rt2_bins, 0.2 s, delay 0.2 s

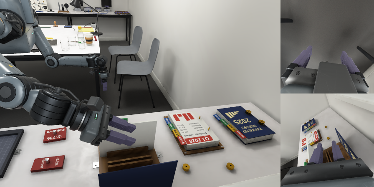R 415 -851 967, 85 -20 -48, -34 -91 -24, 31. L 490 44 635, 0 0 -100, 0 -100 0, 94. Base. Camera 303 -1183 1310, 32 79 -52, 94 -35 5

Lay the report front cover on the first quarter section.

0 100 111 117 113 151 151 172 128 128 128 128 128 128 0 128 128 128
